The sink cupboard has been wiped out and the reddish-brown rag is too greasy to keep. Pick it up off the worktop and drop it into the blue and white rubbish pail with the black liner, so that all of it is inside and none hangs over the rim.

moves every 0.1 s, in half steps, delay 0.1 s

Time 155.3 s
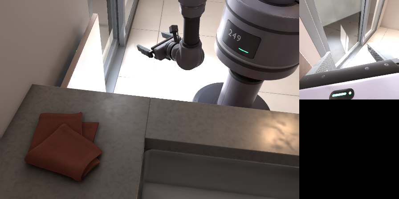C548 R509668487454536581581481555110e538564430

hold
R498494494
R497486486500498500500
R494470471498494500500
R490452453498490498500
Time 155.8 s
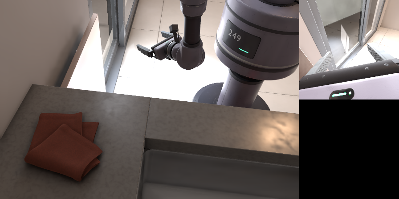C548 R509666485453537580581481556110e539562429

R487440439498486498500
R484432430498484498500
R482430424496480496500
R482430422496478496500
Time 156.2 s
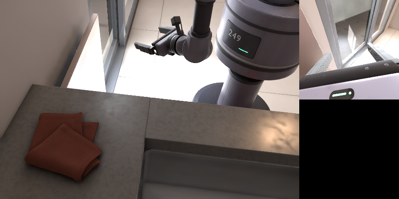C548 R505652471444540573573481566110e545548424

R482432420496478496500
R480434418496476496500
R481436416496474496500
R481436414494472496500
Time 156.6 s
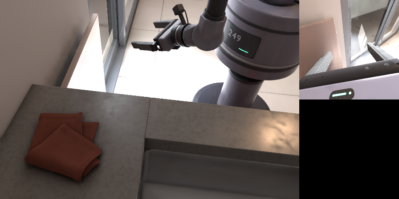C548 R502637453434544560559481579110e555530421

R481438412494472496500
R481442410494470496500
R481444410494470496500
R481444408494470496500
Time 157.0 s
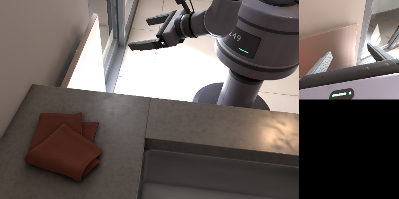C548 R498624433424549543539483590110e566516423

R479448406492468495500
R480450404492468495500
R482452402492468495500
R482456398492468495500
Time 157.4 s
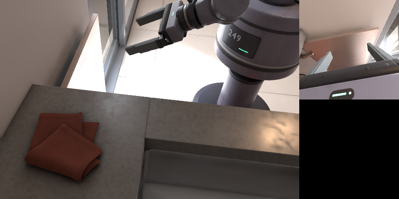C548 R493611409418554519514487598110e574505428

R480460398494468496500
R480462398494470494500
R482464396493470493500
R482468394492470495500
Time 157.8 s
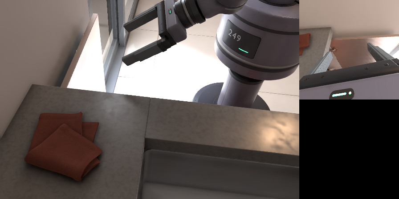C548 R490603390418558501494489599110e577503430

R483472392492472495500
R483476392492472495500
R483482392492474495500
R483486392494474496500
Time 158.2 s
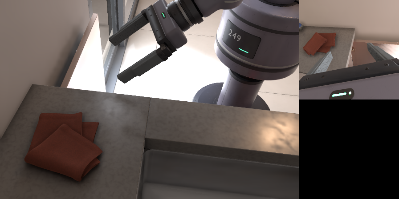C548 R486597366422560482474494596110e576505428

R483490392494476496500
R482492396494480498500
R483496408494484498500
R486500425496486498500
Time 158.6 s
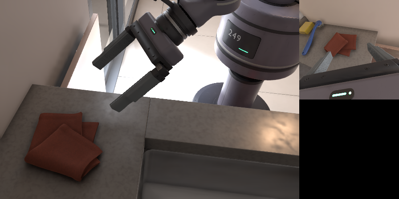C548 R483595343428562469459498591110e573512421

R488502447496490500500
R493504465
R495502482
R496502494498498500500
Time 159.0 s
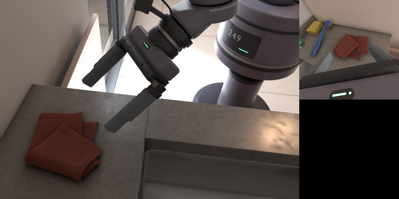C548 R481595333430562464454500589110e570520416

hold
R500500500
hold
R494502498
R484508495
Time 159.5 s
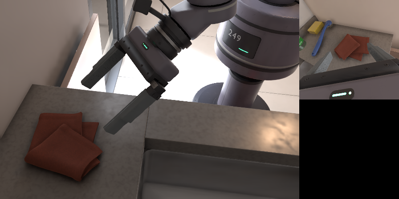C548 R481595332430562463454500589110e570520416

R471518490
R457528483
R451540480
R453550480
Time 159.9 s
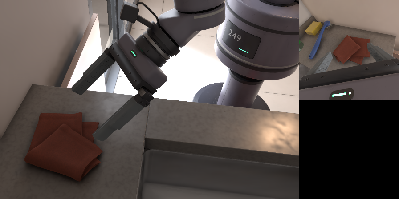C548 R475599330430562464454500589110e566527414

R461552483
R471548488
R481542492
R488536495
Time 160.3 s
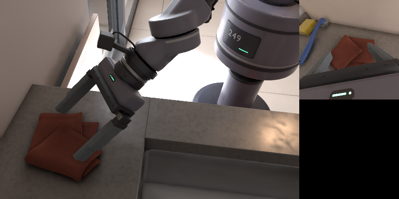C548 R466611327431562464454500589110e560544410

R494526496
R496516498
R498512500
hold
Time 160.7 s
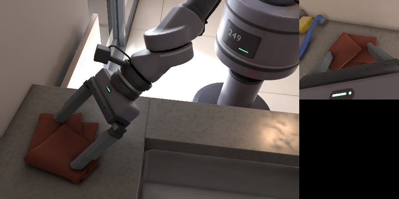C548 R465615326430561463454501589110e559547410

hold
R500508500504500500490
R500508500504500500490
R500510500502500500490
hold
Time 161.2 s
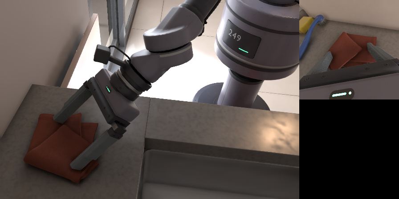C548 R465615326430561462453501588110e559547410

R498508502504502500490
R498508502504502500490
R500510502504500500490
R500510502504500500490
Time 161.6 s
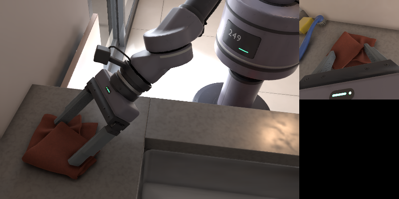C548 R465615326430561462453501589085e559547410

R500510502504500498490
R500510502504500498490
R500510504502500500490
R500510504502502500490
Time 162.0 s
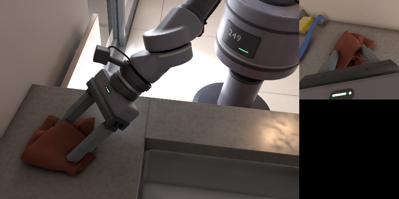C548 R465615326430561462453501588065e559547410

R500510504504502500490
R500510502504500500490
R500510502504500498490
R500510502502500498490
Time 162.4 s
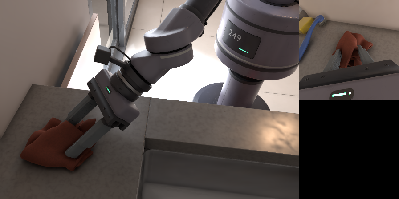C548 R465615326430561463454501589046e559548410

R500510502502500500490
R500510504504500500490
R500510504504502498490
R500510504502502498490
